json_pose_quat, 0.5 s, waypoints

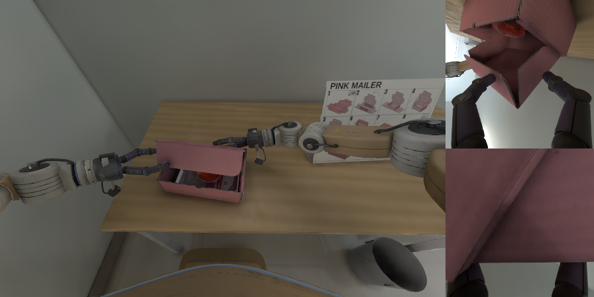R 469 8 95, 3 96 -27, -52 24 82, 79, tips 0 -49 146, 0 47 147. L 376 187 148, 51 -81 -30, 75 58 -30, 76, tips 0 46 146, 0 -47 146. Base. Head 0 49. Camera 104 1 502, 65 0 -76, 0 -100 0
{"right": {"position": [0.469, 0.008, 0.095], "rotation": [0.173, -0.205, 0.769, 0.581], "gripper": 0.079, "thumb": [0.000, -0.049, 0.146], "index": [0.000, 0.047, 0.147]}, "left": {"position": [0.376, 0.187, 0.148], "rotation": [0.467, 0.273, 0.757, -0.366], "gripper": 0.076, "thumb": [0.000, 0.046, 0.146], "index": [0.000, -0.047, 0.146]}, "base": [0.000, 0.000, 0.000], "head": [0.001, 0.856]}

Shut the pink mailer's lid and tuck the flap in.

{"right": {"position": [0.466, 0.009, 0.092], "rotation": [0.185, -0.263, 0.772, 0.549], "gripper": 0.080, "thumb": [0.000, -0.048, 0.146], "index": [0.000, 0.049, 0.147]}, "left": {"position": [0.379, 0.188, 0.117], "rotation": [0.548, 0.289, 0.709, -0.338], "gripper": 0.075, "thumb": [0.000, 0.047, 0.146], "index": [0.000, -0.045, 0.147]}, "head": [0.002, 0.856]}
